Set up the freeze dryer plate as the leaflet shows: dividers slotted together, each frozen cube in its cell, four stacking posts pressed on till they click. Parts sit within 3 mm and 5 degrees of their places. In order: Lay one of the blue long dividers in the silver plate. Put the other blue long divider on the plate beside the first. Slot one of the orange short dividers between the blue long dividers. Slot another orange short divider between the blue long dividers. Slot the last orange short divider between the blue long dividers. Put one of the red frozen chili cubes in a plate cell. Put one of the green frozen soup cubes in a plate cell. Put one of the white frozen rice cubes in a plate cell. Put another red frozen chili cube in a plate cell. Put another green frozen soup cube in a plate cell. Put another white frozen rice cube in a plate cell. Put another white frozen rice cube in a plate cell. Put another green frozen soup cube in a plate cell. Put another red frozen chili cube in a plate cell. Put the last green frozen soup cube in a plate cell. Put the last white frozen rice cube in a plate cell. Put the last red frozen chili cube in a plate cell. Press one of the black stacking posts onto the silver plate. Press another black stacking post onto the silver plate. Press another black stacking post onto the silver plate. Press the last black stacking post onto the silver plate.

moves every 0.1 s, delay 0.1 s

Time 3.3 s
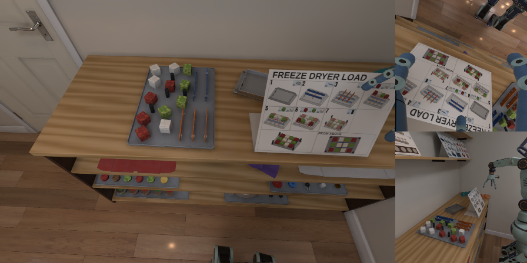C556 R607580313499600500401500516142t500418647i571541647m429541647e558509242

hold
R500496500
R500488501e500489500
R500480501501500500500e500478500
R501475503e500472499
R500479502e501474500
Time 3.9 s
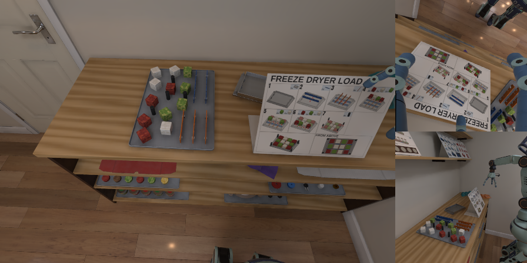C556 R607579314499600501401499516142t500418647i571541647m429541647e558510242

R500483500e501476500
R500493498499500500500e501483501
R500500498
hold
hold
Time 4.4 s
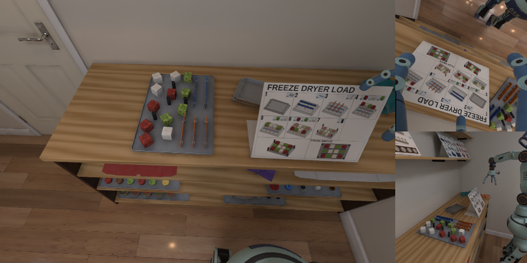C556 R607582314499600499401499516142t500418647i571541647m429541647e558508242

hold
hold
B502502500
B508508500
B516516500
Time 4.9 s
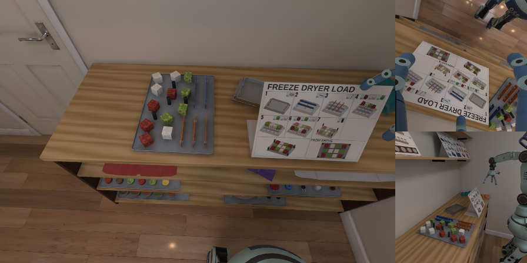C556 R607581315499600500401499516142t500418647i571541647m429541647e558508243

B524523500
B529528500
B531530500
B530529500
B526525500
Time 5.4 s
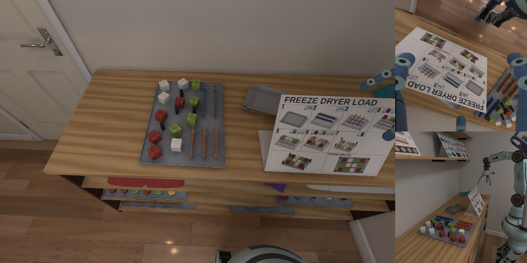C556 R607581314499600500401499516142t500418647i571541647m429541647e560508240

B521520500
B513513500
hold
hold
hold
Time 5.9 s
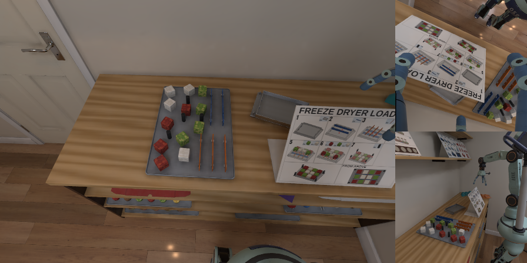C556 R607581314500600500401500516142t500418647i571541647m429541647e559508242

hold
hold
hold
hold
R499500500t500501500i499500500m501500500
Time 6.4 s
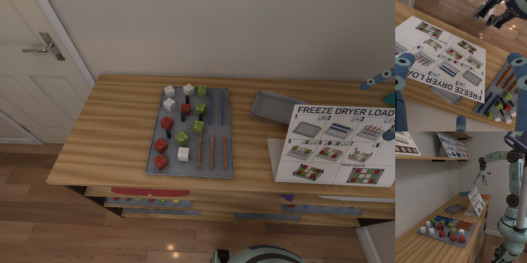C556 R607581315499600500401499516142t500418647i571541647m429541647e559508243

R493501504500503500500t500512500i490494500m510494500
R486503509500506500500
R480505514500509500500t500511499i491495499m509495499
R475506517500512500500t500507499i491495499m509495499
R472507520500514500500t500506500i490495500m510495500
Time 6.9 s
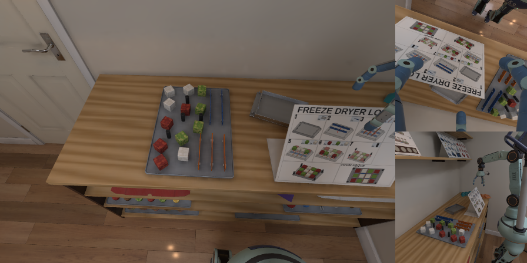C556 R600583319500600500404500527122t500431647i560534647m440534647e558508243

R470508521501515500500t500505500i490494500m510494500
R469508521501515501500t500506500i489494500m511494500
R470508521500514501500t500507500i490494500m510494500
R472509521500514501500t500508500i490494500m510494500
R472511522501515501500t500508500i490494500m510494500
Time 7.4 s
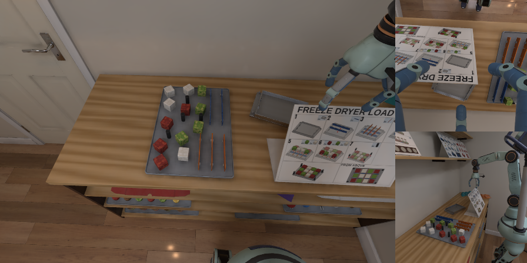C556 R584587331500600499415501552092t500441646i545526647m455526647e558509248

R471511522501515500500t500508500i490494500m510494500
R472511521501515500500t500509500i490494500m510494500
R473512521501515501500t500510500i490494500m510494500
R474513521500514501500t500512500i490494500m510494500
R475514521500514501500t500512500i489494500m511494500
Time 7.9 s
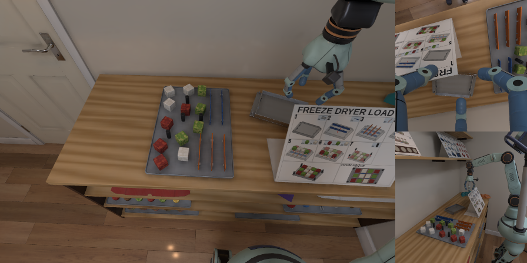C556 R568593343500600500433500574061t500455647i530518647m470518647e556511257

R476514521501515501500t500512500i489494500m511494500
R476515521501515500500t500512500i489494500m511494500
R477515521501514500500t500512500i491494500m509494500
R478517521500515501500t500512500i495497500m505497500
R479518521500515501500t500512500i496498500m504498500
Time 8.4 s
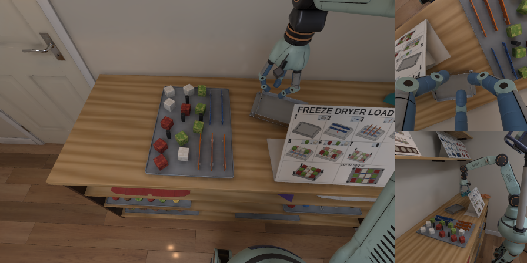C556 R555602354500600500456500590026t500473647i516509647m484509647e554516269

R480519521501514500500t500503499i494497498m506497498
R481519520501514500500t500512494i481489489m519489489
R481521520501515501500t500504498i495497497m505497497
R483522521501515501500t500513495i487493492m512493492
R485523521500514500500t500516492i481491486m519491486
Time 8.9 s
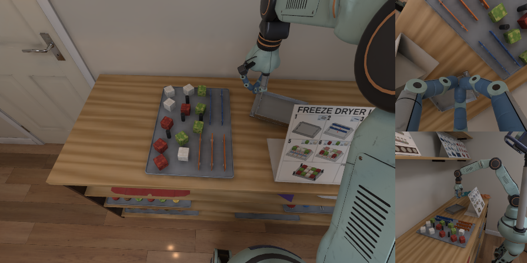C556 R544613366500600500484500599002t500487643i507502643m493502643e550523281

R486525520500515500500t500495502i504503502m496503502
R487526520501515500500t500494505i509506505m492506505
R488527520501514500500t500494504
R489527520501514500500i506504503m494504503
R489527520501515501500
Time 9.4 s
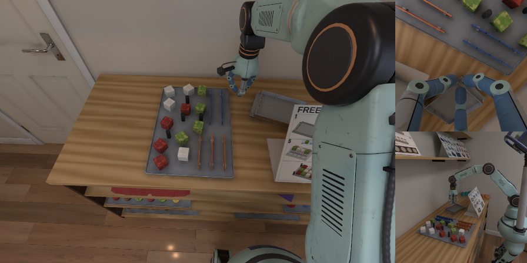C556 R537627377501600499512500599013t500484646i513507646m488507646e546534294

R488527520501515501500i500501500m500501500
R488527520500514500500
R488528521500514500500
R489528521501515500500
R489529520501515500500
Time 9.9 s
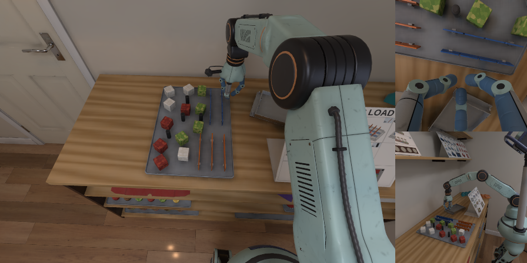C556 R530642388500600499539501592015t500484646i513508647m487508647e542549306

R489530518501513500500
R492530513501509500500
R496529507501505500500
R499524502
R500517500
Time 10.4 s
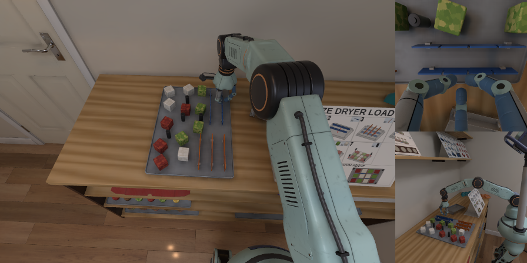C556 R526658395501600500555500583015t500484646i513508647m487508647e539566314

R500509500
hold
hold
hold
R501508500
R502517500500499501500
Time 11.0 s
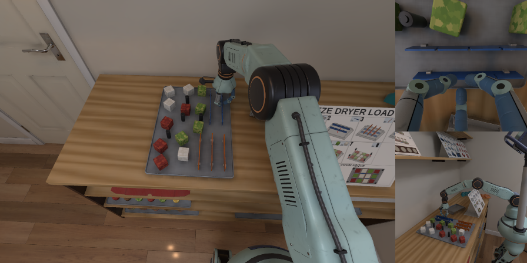C556 R526662395501600500555500583015t500484646i513508647m487508647e539568315

R502520499
R502517499
R501510500
hold
hold
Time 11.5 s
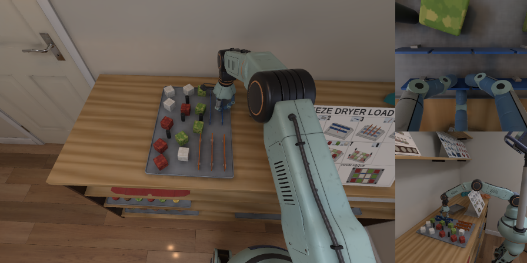C556 R527670395500600500554500584015t500484646i513508647m487508647e539572316

hold
Rt500504500i496497500m504497500
hold
Rt500504500i495497500m504497500
Rt500504500i495497500m505497500
Rt500505500i495497499m501500499
Rt500505500i499500499
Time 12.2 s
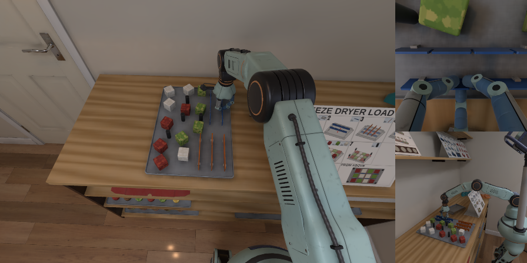C556 R527670395500600500554500584006t500489647i509505647m490506647e539572316

Rt500505500m500500499
Rt500506497i492496496m509495496
Rt500517488i476487483m524485483
Rt500527479i465480468m536479467
Rt500530476i464479462m538477461
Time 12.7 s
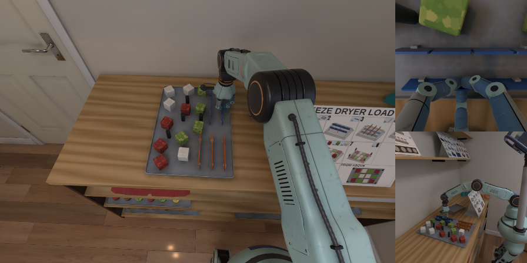C556 R527670395500600500554500584000t500493646i506503646m491506647e539572316

hold
R500496500
R500489500
R500481500
R500474499
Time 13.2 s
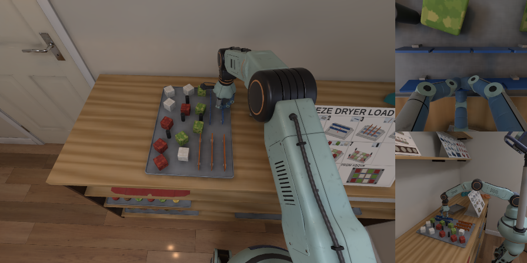C556 R527668395500600500555500584000t500494645i505502645m492505646e540570316

R504468499499498500500
R510462500499495500500
R520470501500491500500
R531485501500486500500
R537497501499483500500
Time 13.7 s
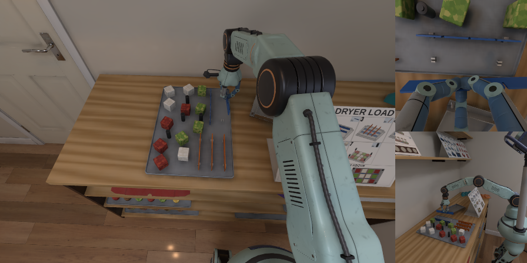C556 R532651395500600500548500588000t500494645i505502645m492505646e542562313

R539500501499483500500
R538500500500483499500
R537500500500482499500
R537500501500482500500
R538501501500483500500
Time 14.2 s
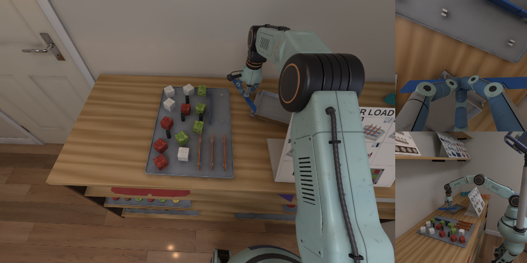C556 R552650395500600499516501599000t500494645i505502645m492505646e552561313

R539501501500483499500
R537500501500482499500
R538499501500482500500
R538500501500482500500
R538500501500482499500
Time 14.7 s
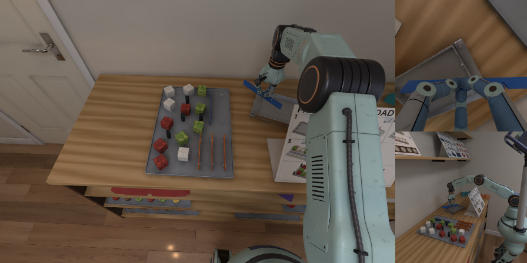C556 R573650396499600499483501598000t500494645i505502645m492505646e563563313

R538500501500483499500
R537500501500483500500
R538501500500482500500
R534506501500484499500
R526517501500488499500
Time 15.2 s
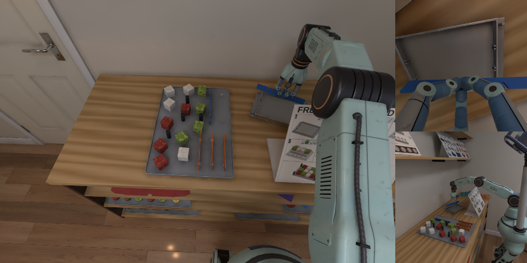C556 R595650396500600499450500587000t500494645i505502645m492505646e573570314

R517524501500492500500
R507523500
R501516500
R499507500
hold
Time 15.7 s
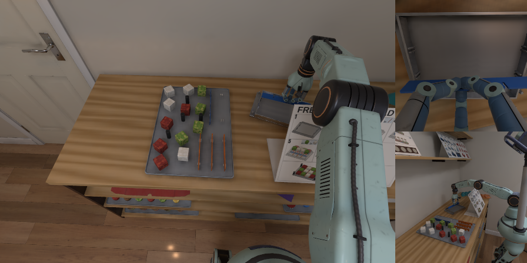C556 R602661396500600499440500580000t500494645i505502645m492505646e578579315

hold
R501501501501500500500
R502503502502500501500
R502504502502501502500
R502505501502501502500
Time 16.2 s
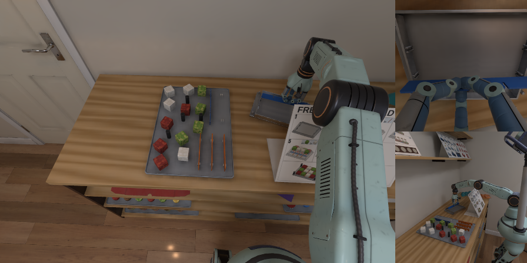C556 R603661397499600501440499580000t500494645i505502645m492505646e578579315

R501505501
R501505500
R500506500
R500506500
R500507500
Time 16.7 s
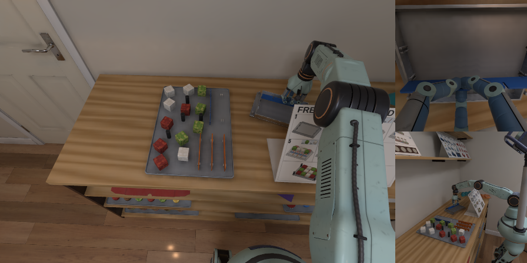C556 R603664397497600503441496581000t500494645i505502645m492505646e579580315

R500508500
R500509500
R500508500
R500505500
hold
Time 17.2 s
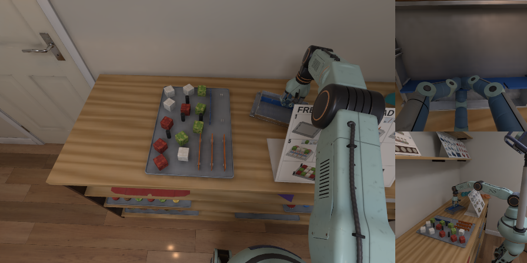C556 R603669397497600503441496581000t500494645i505502645m492505646e579582316

hold
R500500500t500516490i479489484m522487484
R500499500t500499500i499500500m501500500
R500497500t500498500i502501500m498501500
R500493500t500496500i503502500m497502500
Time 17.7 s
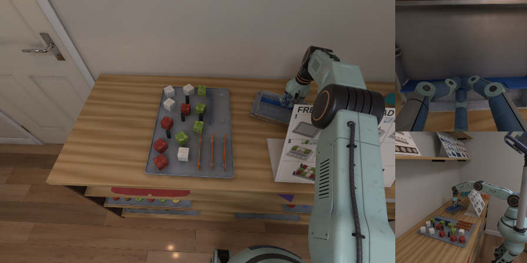C556 R603669397497600503441496581001t500492646i506502646m491506647e579582316

R500485501t500491500i509506500m492504499
R500477500t500489500i510506500m490505499
R500469500t500491501i509506501m493504500
R497465500500502500500
R482470499500507500500m500500501
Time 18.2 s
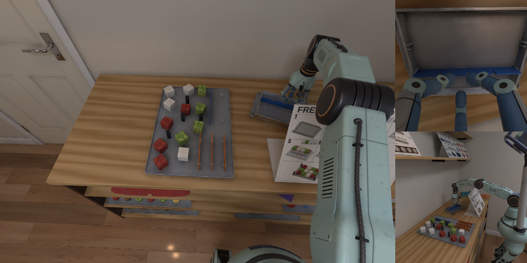C556 R603657397498600503441496581024t500481646i516509646m481511646e579577314

R466479498499513500500t500499500
R455490498499517500500
R452499497499518500500
R451501498499518501500
R451501498499519501500
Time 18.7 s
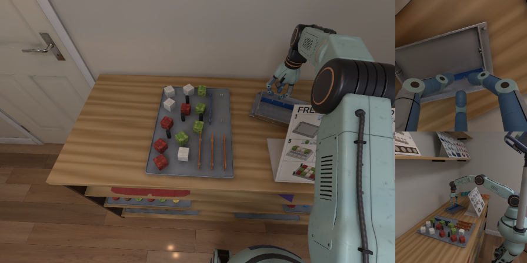C556 R582650396499600502466497594025t500479646i518510646m482511647e569564312

R453502497499519500500
R452502498500518500500
R451502498500518501500
R452501498499519501500
R453501498499519501500
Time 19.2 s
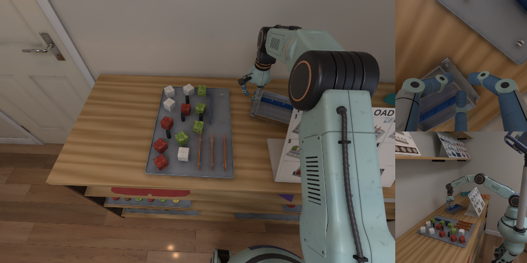C556 R556650395499600502501498600025t500479646i518510646m482510647e555559312

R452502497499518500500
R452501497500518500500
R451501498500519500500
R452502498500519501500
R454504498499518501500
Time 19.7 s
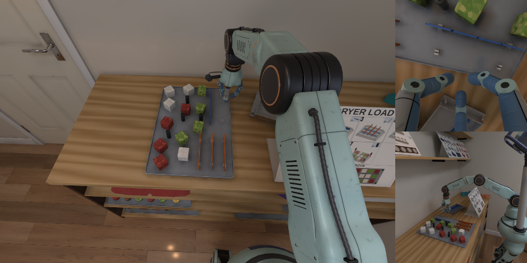C556 R529651394500600501536499593025t500479646i518510646m482510647e542559312

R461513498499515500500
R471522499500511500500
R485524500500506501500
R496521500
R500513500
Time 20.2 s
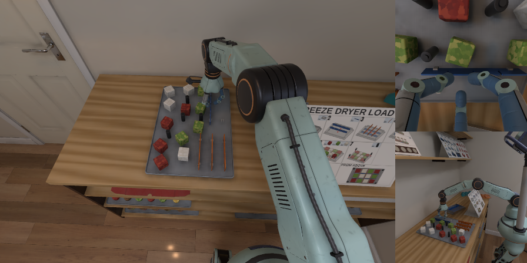C556 R513660393500600499555500584025t500479646i518510646m482510647e533567313

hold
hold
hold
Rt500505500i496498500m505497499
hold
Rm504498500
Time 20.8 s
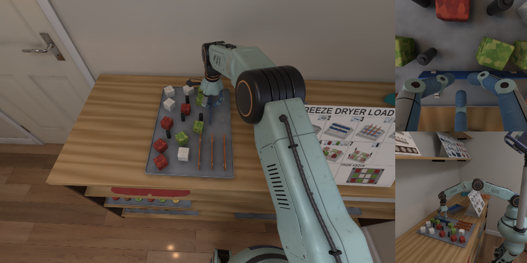C556 R513662393500600500554500584022t500481646i516509646m484509647e533569314

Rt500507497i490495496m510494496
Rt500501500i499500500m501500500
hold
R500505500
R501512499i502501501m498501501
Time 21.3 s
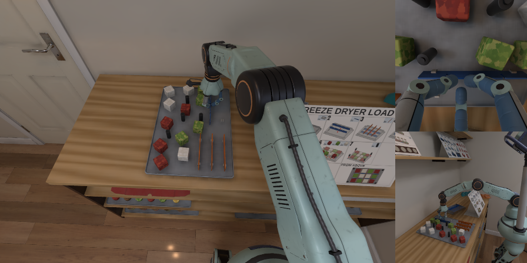C556 R513663393500600500554500584013t500485646i512507646m488507646e533569314

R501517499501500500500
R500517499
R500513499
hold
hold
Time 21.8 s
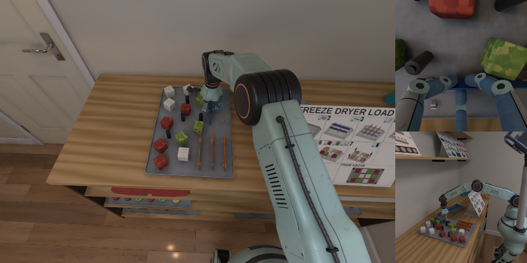C556 R514670392500600501554500584014t500485646i513508646m487508646e532571315

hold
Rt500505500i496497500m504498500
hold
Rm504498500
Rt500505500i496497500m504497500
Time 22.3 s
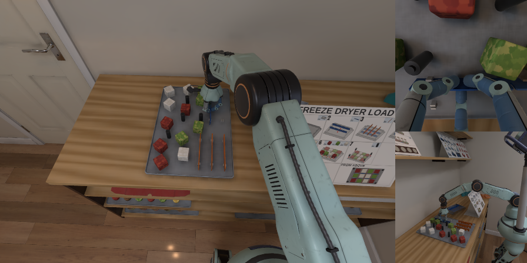C556 R514670392500600501554500584008t500489647i511506647m490506647e532571315

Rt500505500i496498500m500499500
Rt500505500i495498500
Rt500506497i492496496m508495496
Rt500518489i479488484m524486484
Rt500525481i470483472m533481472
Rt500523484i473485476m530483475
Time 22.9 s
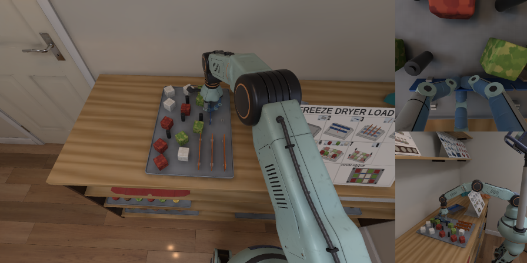C556 R514670392500600501554500584000t500493646i506503646m492505647e532571315

hold
hold
R500496500
R500489500
R500481500
R500474500
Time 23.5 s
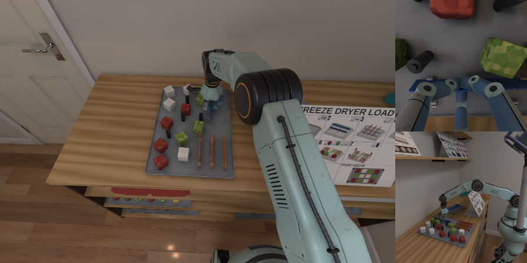C556 R514668392500600501555500584000t500494646i505502645m492506646e532570314

R505467499500498499500
R512463498500495499500m528482476
R524470498500491500500
R536486497499486500500
R543497496499483500500
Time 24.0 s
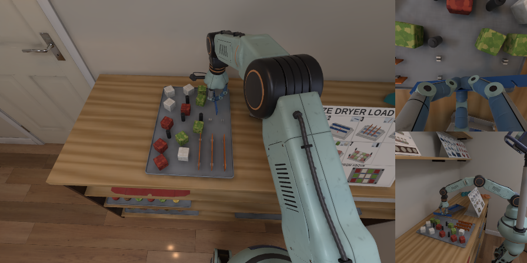C556 R519652392500600501548499588000t500494646i506502645m492506646e536560311

R544500496500482500500t500524482i471484473m531481471
R543500495500482500500t500527479i468483468m534479466
R545499495500482499500t500529476i465481463m537478462
R545500496500482499500
R545500496500482499500t500529477
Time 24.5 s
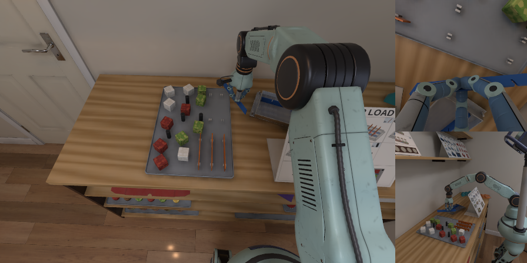C556 R543651389500600501516499599000t500494645i506502645m493506646e548553309

R544500495499482499500i465481464m536477463
R544500495499482500500
R544500496500482500500
R544500496500482499500
R544500496500483499500
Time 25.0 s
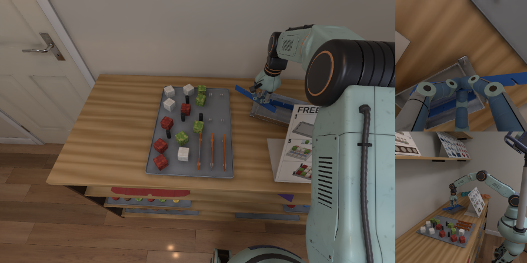C556 R568651387499600501481499598000t500494645i506502645m493506646e560552308

R544500496500483500500
R545500495500482500500
R544500495500482499500
R539507496500484499500
R530519498500488499500
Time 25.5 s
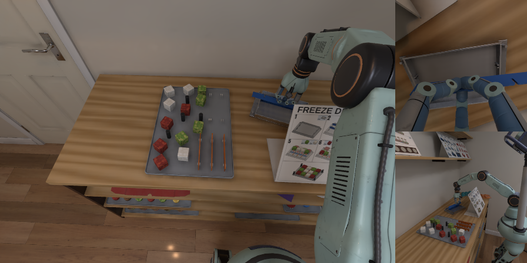C556 R592651384499600501450499586000t500494645i506502645m493506646e572554307

R518526499500493499500
R507524500t500525482i470484471m532480470
R501516500t500521486i474486478m527482477
R500507500500500500500
hold
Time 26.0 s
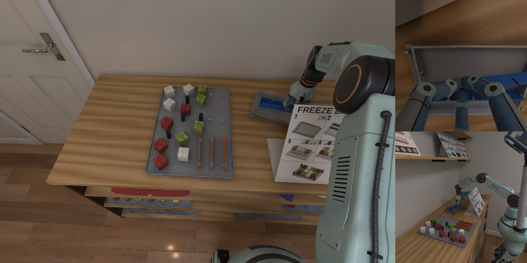C556 R601661384500600500440499580000t500494645i506502645m493506646e577561309

hold
R500500499501503500500
R500500499502506501500
R501500499502507501500
R501501499501506501500
